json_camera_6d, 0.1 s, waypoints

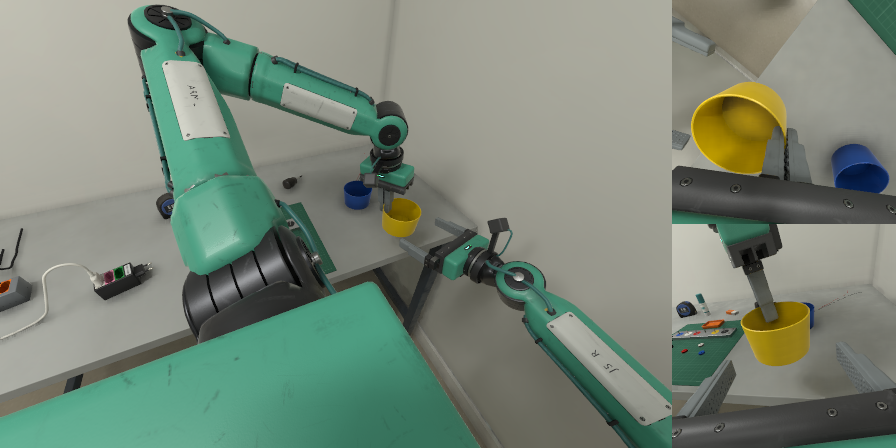R 201 22 604, -57 -42 71, 82 -40 42, 110. L 123 -44 650, 12 70 71, -79 -36 49, 2. Camera 535, 0 -73 -68
{"right": {"position": [0.201, 0.022, 0.604], "rotation": [-0.110, -0.817, -0.566, 0.816, -0.400, 0.418], "gripper": 0.110}, "left": {"position": [0.123, -0.044, 0.650], "rotation": [-0.597, 0.620, -0.509, -0.793, -0.361, 0.490], "gripper": 0.002}}

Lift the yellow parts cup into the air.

{"right": {"position": [0.194, 0.016, 0.607], "rotation": [-0.120, -0.817, -0.565, 0.814, -0.406, 0.415], "gripper": 0.110}, "left": {"position": [0.123, -0.044, 0.650], "rotation": [-0.599, 0.617, -0.511, -0.793, -0.365, 0.488], "gripper": 0.000}}
